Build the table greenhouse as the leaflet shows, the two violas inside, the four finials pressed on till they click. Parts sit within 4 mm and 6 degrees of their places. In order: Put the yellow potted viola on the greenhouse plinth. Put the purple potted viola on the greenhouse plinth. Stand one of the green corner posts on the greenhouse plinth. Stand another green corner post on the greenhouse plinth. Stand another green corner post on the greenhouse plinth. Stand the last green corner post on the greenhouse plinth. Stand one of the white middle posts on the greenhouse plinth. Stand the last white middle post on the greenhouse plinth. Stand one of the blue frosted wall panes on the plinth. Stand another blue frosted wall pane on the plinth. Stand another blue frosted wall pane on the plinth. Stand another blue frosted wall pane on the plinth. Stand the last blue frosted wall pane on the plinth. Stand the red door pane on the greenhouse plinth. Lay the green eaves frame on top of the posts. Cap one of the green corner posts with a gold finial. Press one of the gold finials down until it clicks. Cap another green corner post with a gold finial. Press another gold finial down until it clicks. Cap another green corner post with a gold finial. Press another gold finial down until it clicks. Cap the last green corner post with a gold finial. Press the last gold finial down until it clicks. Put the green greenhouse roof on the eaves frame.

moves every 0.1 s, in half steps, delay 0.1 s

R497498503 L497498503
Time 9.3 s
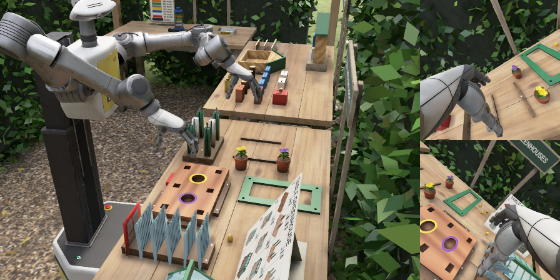C529 R469660527500600500599500485103t509490633i525612635m507613635r489613631e364569525 L530664640500600500401500515104t509510633i525388635m507387635r489387631e487624732

Re497520481
Re485546462
Re479566449
Re481572449 L499498501
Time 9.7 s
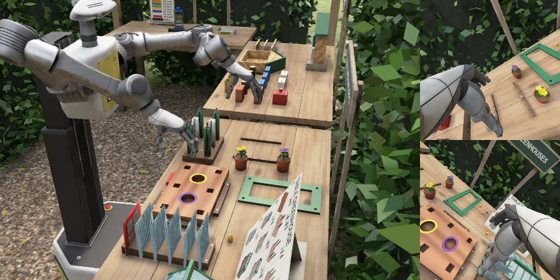C529 R469660527500600500599500485103t509490633i525612635m507613635r489613631e361576520 L529664640500600500401500515104t509510633i525388635m507387635r489387631e487624732

Re487568453
R497498503e492562461
Re495554467
R497498503e497548473
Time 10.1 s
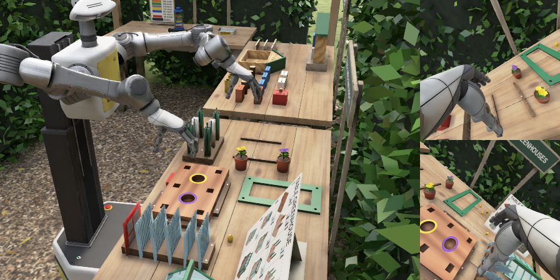C529 R468660527500600501599500485103t509490633i525612635m507613635r489613631e358587513 L529664640500600500401500515104t509510633i525388635m507387635r489387631e487624732

Re501540477
Re502536482
hold
hold
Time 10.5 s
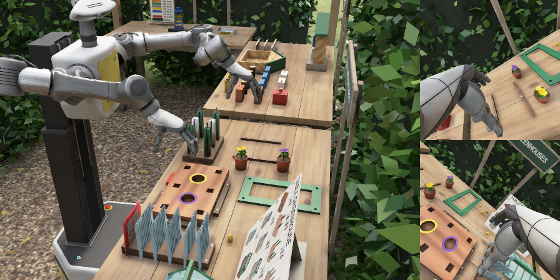C529 R469660527500600500599500485103t509490633i525612635m507613635r489613631e358592510 L529664640500600500401500515104t509510633i525388635m507387635r489387631e487624732

hold
hold
R505498512500498500500t500503501i500497501m500497500r500497500
R514500525500494500500t501507501i500493501m500493500r500493500
R532508544500486500500t501510500i500490500m500490500r500490500
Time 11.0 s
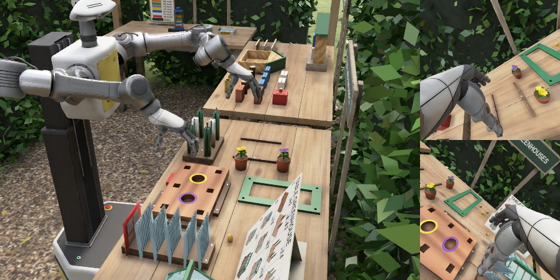C529 R469660528500600500599500486103t509491634i525611635m507611635r489611631e358593509 L529664640500600500401500515104t509510633i525388635m507387635r489387631e487624732

R545516562499480499500t502510500i500490499m500489500r500489500
R555526577499476499500t500504500i500497500m500499500r500495500e590594462
R561530585500474500500t500515501i500493501m500494500r500495500
R565532590500472500500t500501500i500498500m500498500r500499500
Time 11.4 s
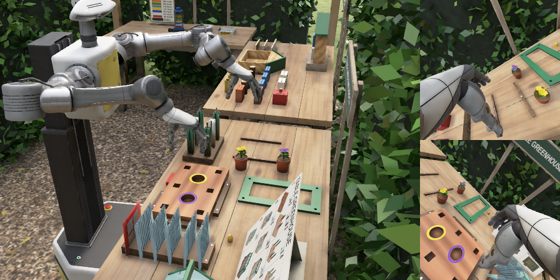C529 R479665540500600500600500500083t511502634i525601636m506602635r489600631e370607503 L530664640500600500401500515104t509510633i525388635m507387635r489387631e487624732

R563534588500472500500t500501499i500498499m500495500r500497500
R562534587500474497500t500505500i500498500m500497500
R561534588500474497500t501527497i499486500m500491499
R562534587500474497500t500499500i500499500m500499500
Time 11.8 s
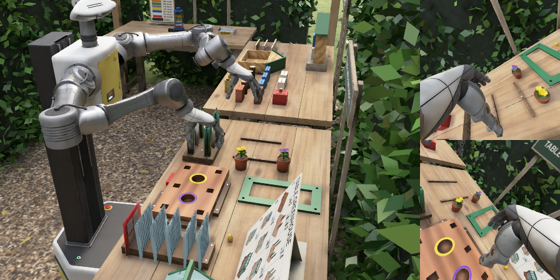C529 R494673560500600500598500522062t513515634i524593636m506595635r489597631e397630502 L530664640500600500401500515104t509510633i525388635m507387635r489387631e487624732

R563536588500472500500i500504499m500502500
R562538587500472500500t497484500
R562538587501474499500
R562538587500474497500
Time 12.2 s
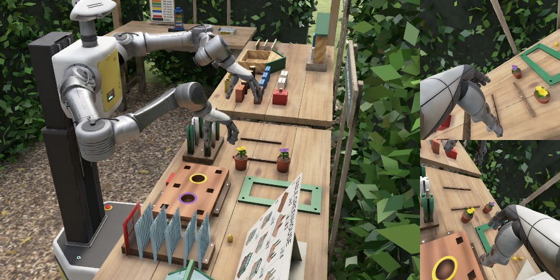C529 R507681578499600500592501540074t511506634i525596635m506596635r489597631e417642510 L530664640500600500401500515104t509510633i525388635m507387635r489387631e487624732

R561538585500474497500e586538554
R561540585500474497500
R561540582501474499500
R557538578501476499500
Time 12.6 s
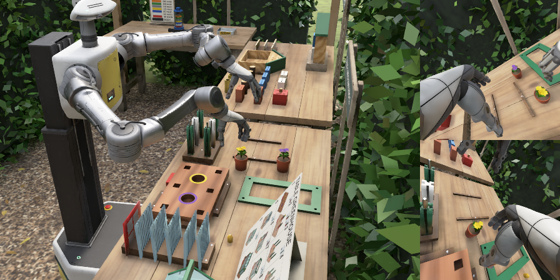C529 R519689596499600500582500557075t511505634i524597635m506597635r489597631e434649522 L530664640500600500401500515104t509510633i525388635m507387635r489387631e487624732

R549536566500480497500
R534528547500486497500
R520520528500492497500
R507508510
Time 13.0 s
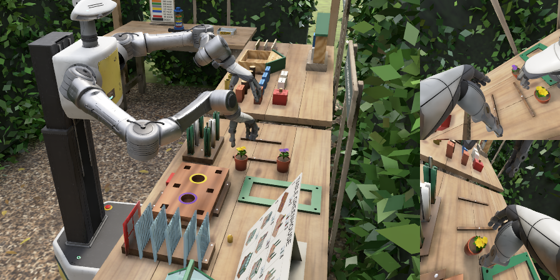C529 R527696606500600500575500566075t511505634i524597635m506597635r489597631e443653531 L530664640500600500401500515104t509510633i525388635m507387635r489387631e487624732

hold
R497498500500500500500
hold
hold
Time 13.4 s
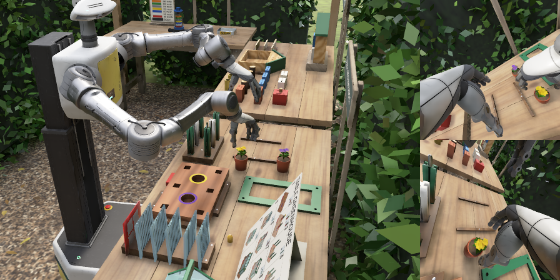C529 R527696606500600500575500566075t511505634i524597635m506597635r489597631e443653531 L529664640500600500401500515104t509510633i525388635m507387635r489387631e487624732

hold
hold
hold
R496496501
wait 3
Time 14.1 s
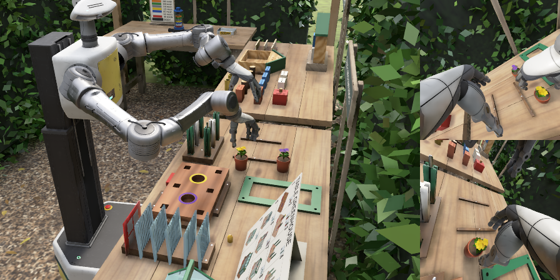C529 R527696607500600500575500566075t511505634i524597635m506597635r489597631e443653531 L530664640500600500401500515104t509510633i525388635m507387635r489387631e487624732

R499510501
R499524501
R499548501
R499566501
R497574500
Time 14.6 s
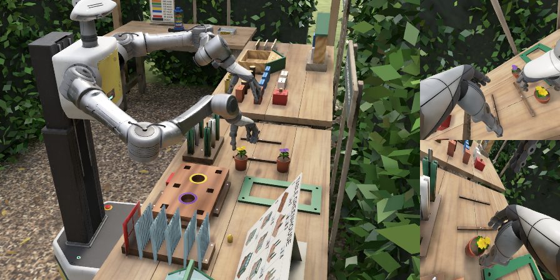C529 R527701606500600500575500566075t511505634i524597635m506597635r489597631e442656531 L530664640500600500401500515104t509510633i525388635m507387635r489387631e487624732

R497566500t500503500i500497500m500498500r500498500
R499548501t501506500i500493500m500495500r500495500
R499530501r500495500
Rt501505500i500494500m500495500r500495500
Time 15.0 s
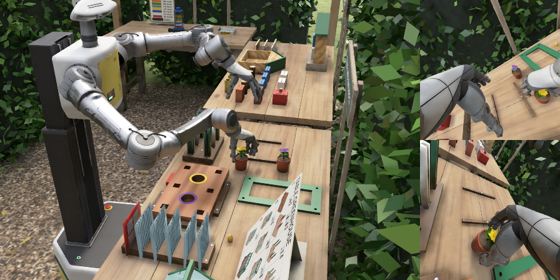C529 R527715606500600500575500566070t512508634i524593635m506595635r489595631e441664533 L530664640500600500401500515104t509510633i525388635m507387635r489387631e487624732

Rt501504500i500495500m500495500r500495500
Rt501504500i500495500m500495500r500495500
R499498501t501504500i500495500m500495500r500495500
Rt501504500i500495500m500495500r500495500
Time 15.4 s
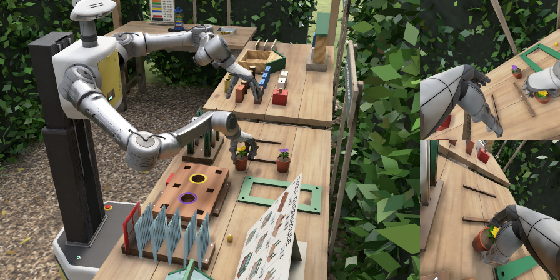C529 R527716606500600500575500566056t513514634i524585635m506587635r489588631e441665533 L530664640500600500401500515104t509510633i525388635m507387635r489387631e487624732

Rt501504500i500496500m500495500r500495500
Rt500499500i500501500m500495500r500495500
Rm500495500r500495500
Rt500501500i500499500m501500500r500495500
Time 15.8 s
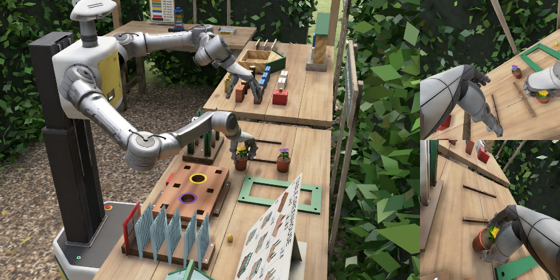C529 R527716606500600500575500566051t513515634i525584635m506582635r489582631e441665533 L530664640500600500401500515104t509510633i525388635m507387635r489387631e487624732

Rt501508500i500496500
Rt501513499i500494500m500500499
Rt501513498i500494499m499497499
Rt501510499m499496499
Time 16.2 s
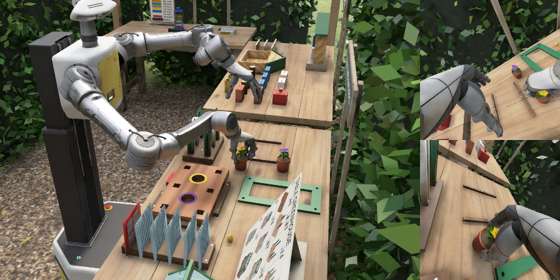C529 R527716606500600500575500566049t513517634i525583635m507583635r489578631e441665533 L530664640500600500401500515104t509510633i525388635m507387635r489387631e487624732

R499496501t501511499i499491499m500494499r500499500
R499486501t501510499
R496470501t501511498i499492499
R485450492500496500500t501512498m500496499
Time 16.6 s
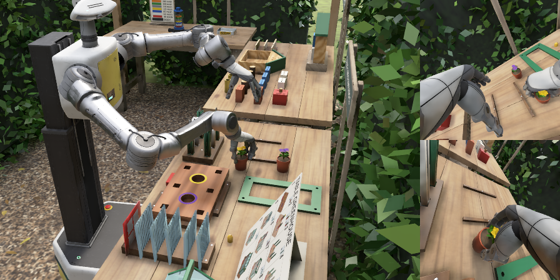C529 R528716606500600500575500566048t513517634i525582635m507582635r489577631e441664533 L530664640500600500401500515104t509510633i525388635m507387635r489387631e487624732

R468434480501492501500t501512498
R442438463501484501500t501512498e466452450
R421452448500476500500t501512498e445450436
R404472436500472500500t501512499
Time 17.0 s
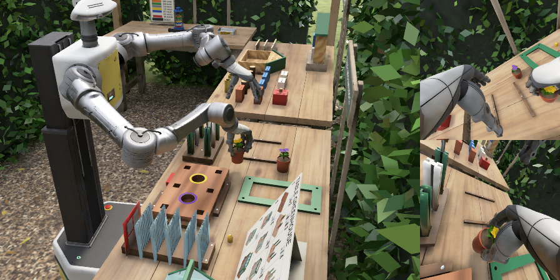C529 R522705602500600500571500570048t513517634i525582635m507582635r489577631e437657527 L530664640500600500401500515104t509510633i525388635m507387635r489387631e487624732

R400484434501472501500
R399496432500472503500
R400502434500470503500
R406508437500472503500
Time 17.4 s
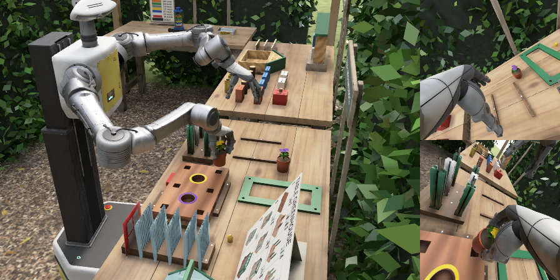C529 R503701589501600500557499582048t513517634i525582635m507581635r489577631e420649513 L529664640500600500401500515104t509510633i525388635m507387635r489387631e487624732

R415512445500476503500
R437514460500482503500
R460514474500488503500
R482510489
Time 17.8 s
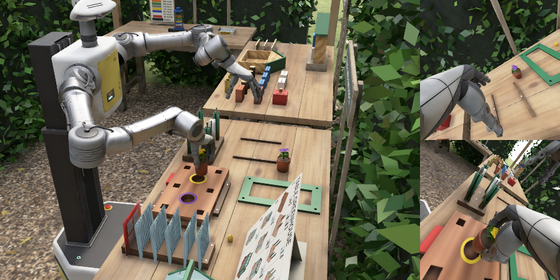C529 R486703577500600500542499591048t513517634i525582635m507581635r489577631e405643505 L529664640500600500401500515104t509510633i525388635m507387635r489387631e487624732

R493504498
hold
hold
R497504503
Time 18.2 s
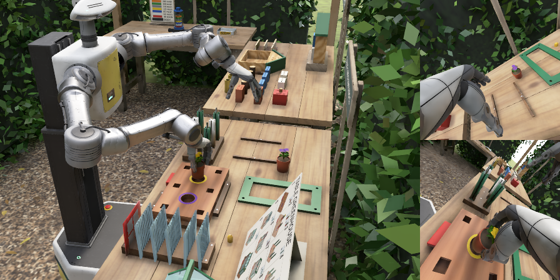C529 R484705576499600500540500592048t513517634i525582635m507581635r489577631e404643504 L530664640500600500401500515104t509510633i525388635m507387635r489387631e487624732

R498512504
R500520503499500501500
R500522503
R499524501
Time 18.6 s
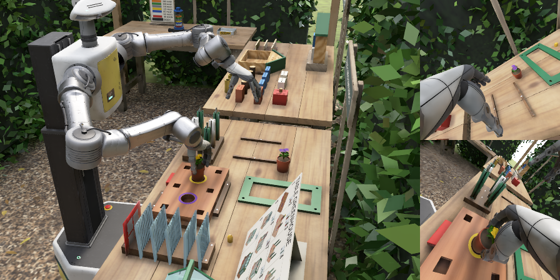C529 R484709576499600500540501592048t513517634i525582635m507581635r489577631e404645505 L530664640500600500401500515104t509510633i525388635m507387635r489387631e487624732

R497526503
R497522503
R497514503
hold
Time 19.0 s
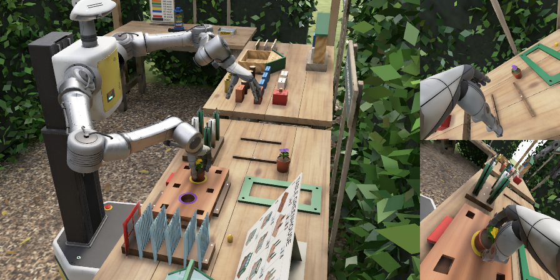C529 R484713576499600500540501592048t513517634i525582635m507581635r489577631e404647505 L529664640500600500401500515104t509510633i525388635m507387635r489387631e487624732

R499500501
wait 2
Rt501509499i500495500m500498500
R499500501500498500500t500503500i500498500m500499500
Rt500499500i500501500m500501500
R500498503r500501500
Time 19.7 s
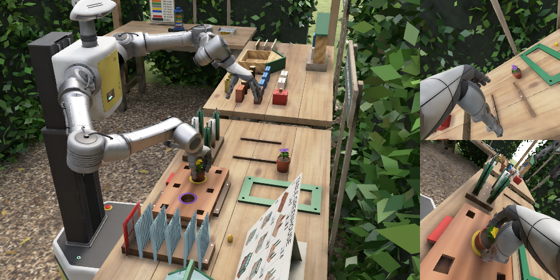C529 R484714576499600500539500592049t513517634i525583635m507582635r489577631e404648505 L529664640500600500401500515104t509510633i525388635m507387635r489387631e487624732

R499496501t500499500i500501500m500501500r500502500
R499490501t500499500i500501500m500501500
R497480503t500497500i500503500m500503500r500504500
R498468504t499495500i500506500m500507500r500509500
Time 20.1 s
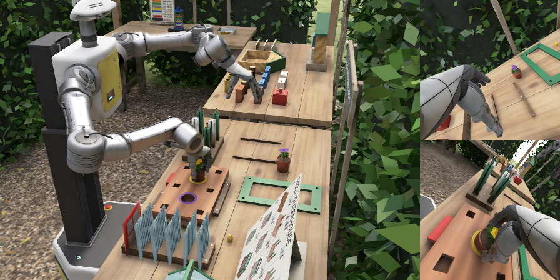C529 R484713576499600500539501592052t513515634i525584635m507583635r489578631e404648505 L530664640500600500401500515104t509510633i525388635m507387635r489387631e487624732

R498448504t499494500i500508500m500509500r500514500
R500430503t500501500i500501500m500501500r500506500
R503426503499502499500t500499500i500501500m500502500r500505500e506460497
R511436506500504500500t500497500i500504500m500504500r500505500
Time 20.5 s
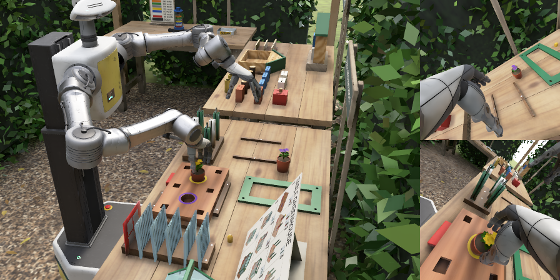C529 R484704576499600500539501592064t512510634i525591635m507591635r489590631e404643505 L530664640500600500401500515104t509510633i525388635m507387635r489387631e487624732

R539454513500512500500t499494500i500507500m500507500r500508500
R571470522500522500500
R593478529500530500500
R602482532500534500500m500501500
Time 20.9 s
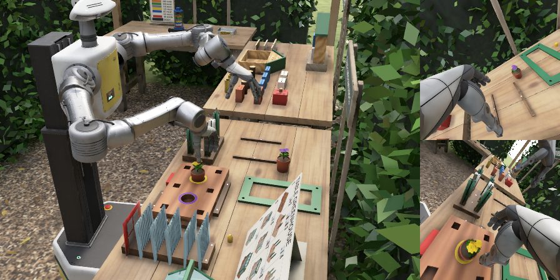C529 R494693579499600500549501587073t511506634i525596635m507596635r489597631e414641508 L529664640500600500401500515104t509510633i525388635m507387635r489387631e487624732

R606482534499536499500
R607484535499536496500
R607486535499536496500
R610490536500536497500
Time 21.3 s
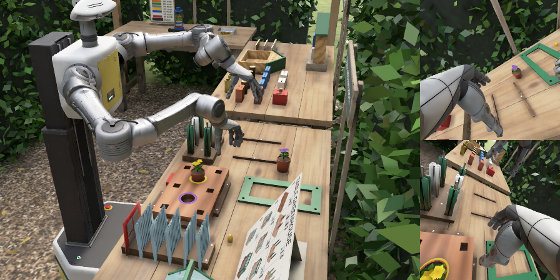C529 R513691585498600500567501575074t511506634i525596635m507596635r489597631e426644515 L530664640500600500401500515104t509510633i525388635m507387635r489387631e487624732

R610492536499536499500
R609494534497536497500e584504575
R609496534499536496500
R609498534499536496500
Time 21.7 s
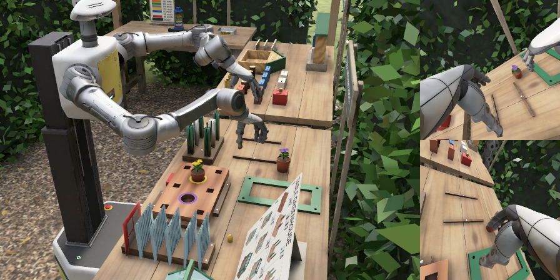C529 R539689592498600500585502553074t511506634i525596635m507596635r489597631e446646532 L530664640500600500401500515104t509510633i525388635m507387635r489387631e487624732

R607504535499534496500
R606510534497534497500
R596520529497532497500
R582528526499528496500
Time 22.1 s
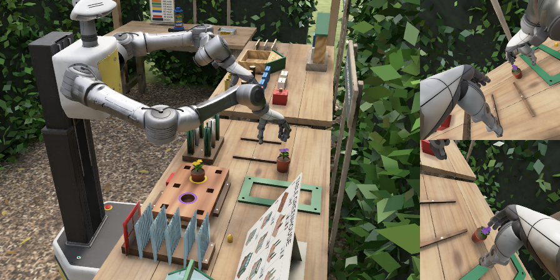C529 R561691599498600500595502531074t511506634i525596635m507596635r489597631e460646553 L530664640500600500401500515104t509510633i525388635m507387635r489387631e487624732

R553530517499518496500
R524526508499510496500
R506518500
hold
